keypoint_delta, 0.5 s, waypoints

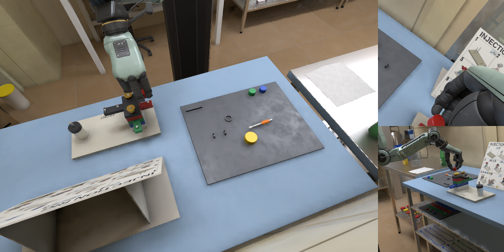R -157 444 408, 1 100 0, 27 0 -96, 18, tips 19 37 148, 31 74 149, 7 73 150, -13 51 68. Base. Camera 600, -4 85 53, 100 4 0

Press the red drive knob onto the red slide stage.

R501514501503500485495500514t501509498i498495499m500495498r500499501 B500500500
